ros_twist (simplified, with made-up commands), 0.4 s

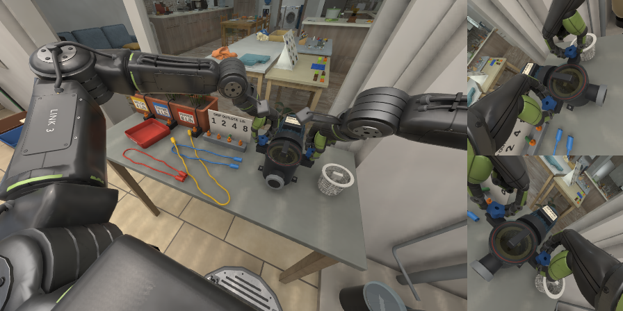R 495 -46 151, 1 -1 -100, 97 25 1, 27, tips 16 26 124, 23 67 125, 6 68 125, -10 41 57, -21 40 52. L 497 108 156, 0 0 -100, -78 63 0, 27, tips 15 -24 124, 24 -67 126, 6 -67 125, -9 -41 58, -21 -40 52. Base. Head 24 46. Camera 96 33 481, 63 28 -72, 41 -91 0

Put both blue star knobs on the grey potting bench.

right_twist: {linear: {x: -0.003, y: -0.001, z: -0.001}, angular: {x: -0.01, y: 0.01, z: 1.49}}
right_gripper: {position: 0.012}
right_thumb: {thumb_x: 0.000, thumb_y: 0.000, thumb_z: 0.000}
right_index: {index_x: 0.000, index_y: 0.000, index_z: 0.000}
right_middle: {middle_x: 0.000, middle_y: 0.000, middle_z: 0.000}
right_ring: {ring_x: -0.001, ring_y: 0.002, ring_z: -0.002}
right_little: {little_x: -0.001, little_y: 0.003, little_z: -0.002}
left_twist: {linear: {x: -0.001, y: -0.004, z: 0.000}, angular: {x: 0.00, y: 0.00, z: 1.49}}
left_gripper: {position: 0.013}
left_thumb: {thumb_x: 0.000, thumb_y: 0.000, thumb_z: 0.000}
left_index: {index_x: 0.000, index_y: 0.000, index_z: 0.000}
left_middle: {middle_x: 0.000, middle_y: 0.000, middle_z: 0.000}
left_ring: {ring_x: -0.001, ring_y: -0.002, ring_z: -0.003}
left_little: {little_x: -0.001, little_y: -0.002, little_z: -0.003}
cmd_vel: {linear: {x: 0.000, y: 0.000}, angular: {z: 0.000}}
head: {pan: 0.00, tilt: 0.00}
